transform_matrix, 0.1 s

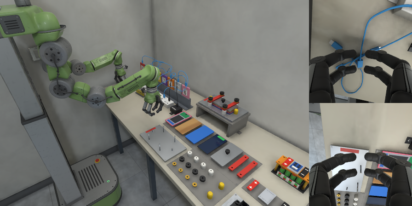R 461 -367 912, 0 0 -100, 99 16 0, 14, tips 18 -15 131, 18 15 131, -18 15 130, -18 -15 130. L 535 225 848, 5 2 -100, 30 -95 0, 15, tips 18 16 131, 18 -15 131, -18 -15 131, -18 15 131. Base. Camera -10 -1135 1557, 45 71 -54, 83 -56 -5
right matrix: -0.165 0.986 0.001 0.461 0.986 0.165 -0.002 -0.367 -0.002 0.001 -1.000 0.912; gripper: 0.014; thumb: 0.018 -0.015 0.131; index: 0.018 0.015 0.131; middle: -0.018 0.015 0.130; ring: -0.018 -0.015 0.130
left matrix: 0.953 0.299 0.050 0.535 0.298 -0.954 0.018 0.225 0.053 -0.002 -0.999 0.848; gripper: 0.015; thumb: 0.018 0.016 0.131; index: 0.018 -0.015 0.131; middle: -0.018 -0.015 0.131; ring: -0.018 0.015 0.131
base: 0.000 0.000 0.000

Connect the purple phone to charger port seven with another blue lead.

right middle: -0.018 0.015 0.131; ring: -0.018 -0.016 0.131
left matrix: 0.925 0.373 0.078 0.536 0.371 -0.928 0.029 0.225 0.084 0.002 -0.997 0.827; index: 0.018 -0.016 0.130; ring: -0.018 0.015 0.130
